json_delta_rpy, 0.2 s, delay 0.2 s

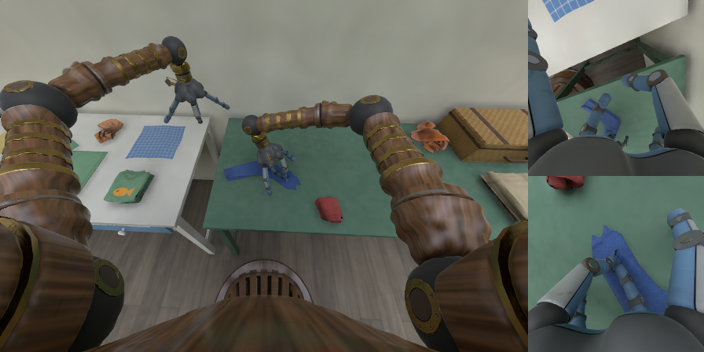R 593 -83 832, -31 -49 -81, 43 69 -58, 0, tips 0 -10 181, 115 0 177, 0 10 180, -115 0 177. L 827 324 988, 0 0 -100, 94 35 0, 36, tips 0 28 179, 146 0 157, 0 -28 179, -146 0 157. Base. Head 0 56. Camera 110 3 1546, 55 0 -83, 1 -100 0

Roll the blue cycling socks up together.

{"right": {"position": {"x": 0.0, "y": -1.2, "z": -0.7}}}
